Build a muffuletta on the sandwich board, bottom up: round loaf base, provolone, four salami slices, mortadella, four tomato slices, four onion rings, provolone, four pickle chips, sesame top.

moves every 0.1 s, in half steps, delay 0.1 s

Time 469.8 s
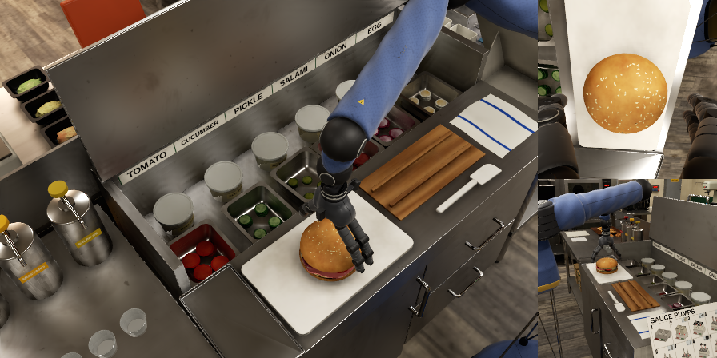C550 R518787440500600499565499424152t500393668i515604669m485605669e585664517

R510438486e506452491
R517432476e508424480
R529432472e512426482
R539436475e516448499
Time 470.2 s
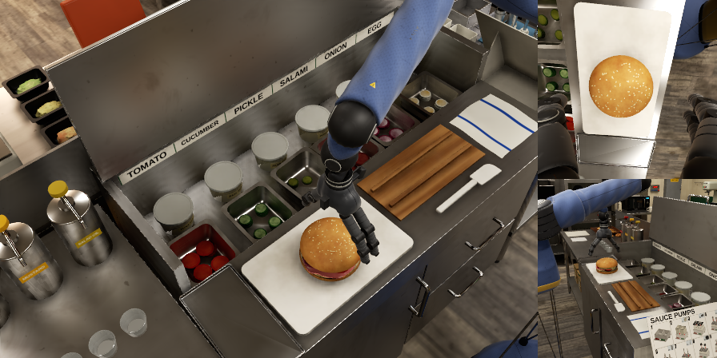C550 R520773437500600499565499424152t500393668i515604669m485605669e587652515

R553450485
R565462496
R573474500
R574478502
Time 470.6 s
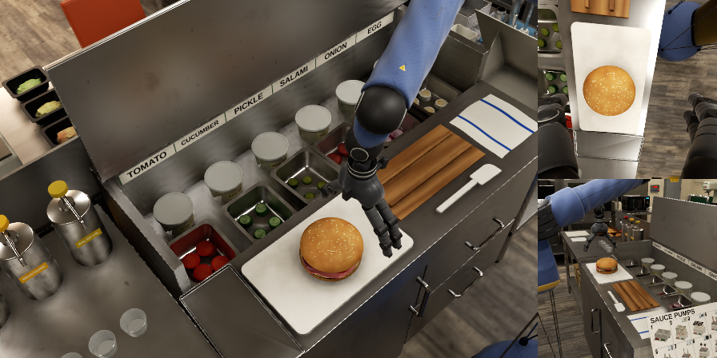C550 R533763435500600499565499424152t500393668i515604669m485605669e592642518

R574480502
R572480502e528484529
R560484500
R545488498
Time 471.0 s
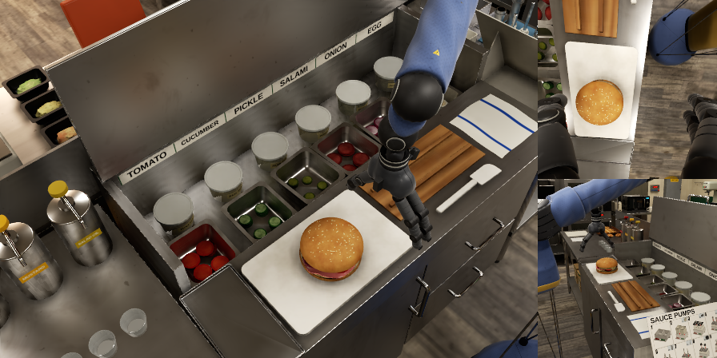C550 R548759436500600499565499424152t500393668i515604669m485605669e598638526

R523494498
hold
R501498497
hold
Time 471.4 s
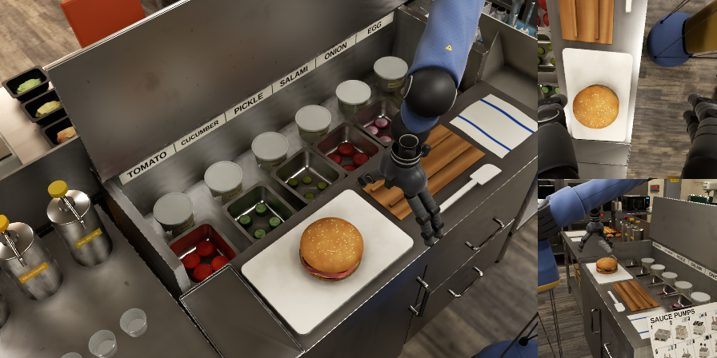C550 R553758437501600499565499424152t500393668i515604669m485605669e600637528

hold
hold
hold
hold
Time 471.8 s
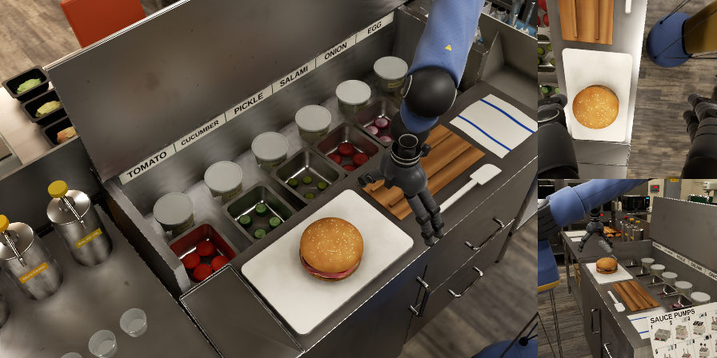C550 R553758437501600499565499424152t500393668i515604669m485605669e600637528

hold
hold
hold
hold
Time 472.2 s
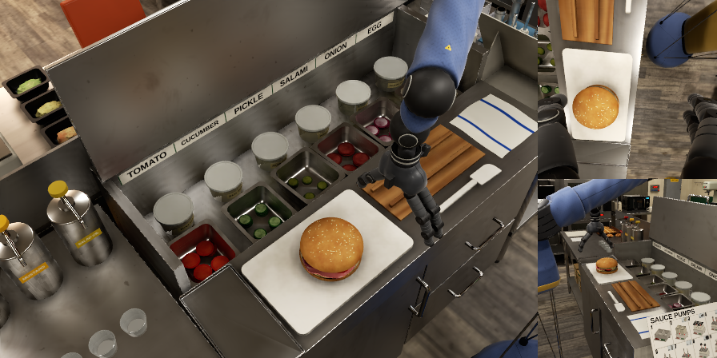C550 R553758437501600499565499424152t500393668i515604669m485605669e600637528

done
